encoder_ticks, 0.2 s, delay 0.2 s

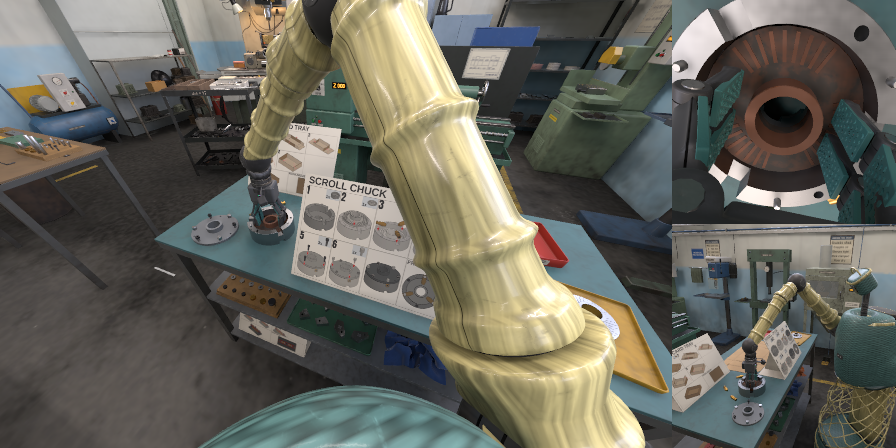R joints 136 -4 17 92 -12 -46 49, 794 -28 52, 0 0 -100, 43 90 0, 70. Torso joints 556. Base. Head -20 40. Camera 130 -30 554, 72 -27 -64, -35 -94 0
3598,1997,2241,3091,1914,1529,2607,70,556,0,0,2048,1816,2504

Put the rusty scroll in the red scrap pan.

3599,1998,2242,3091,1912,1529,2603,30,556,0,0,2048,1817,2504
